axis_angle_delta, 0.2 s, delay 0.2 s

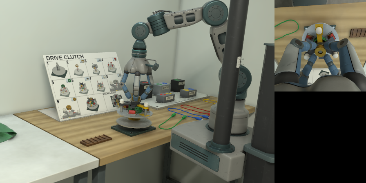R 398 181 967, 0 0 -100, 58 82 0, 37, tips 0 -28 157, 28 0 157, 0 28 157, -28 0 158. Base. Camera -763 976 1315, 80 -55 -23, -55 -83 7

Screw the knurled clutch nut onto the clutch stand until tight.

position: 0.0 0.0 0.0; rotation: 0.00 0.00 1.00 49.5; gripper: 3.8; thumb: 0.0 0.0 0.0; index: -0.1 0.0 0.0; middle: 0.0 -0.1 0.0; ring: 0.1 0.0 0.0
base: 0.0 0.0 0.0
